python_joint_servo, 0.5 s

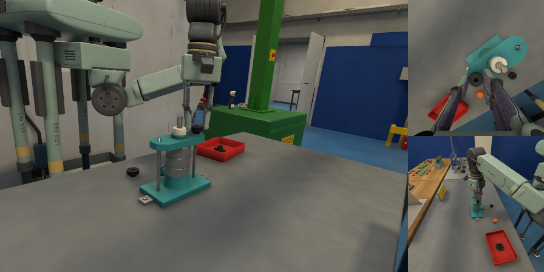R joints -44 108 66 106 65 107 -18, 640 -98 162, 0 0 -100, -78 -62 0, 29. Torso joints 604. Base. Camera 899 -558 273, -44 86 -27, 88 47 7
arm.servo_j([-0.765, 1.887, 1.145, 1.846, 1.131, 1.865, -0.319])
arm.gripper.move(0.029)
torso.move(0.604)
base.move(0.000, 0.000, 0.000)

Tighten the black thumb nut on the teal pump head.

arm.servo_j([-0.769, 1.891, 1.151, 1.851, 1.129, 1.859, 0.795])
arm.gripper.move(0.000)
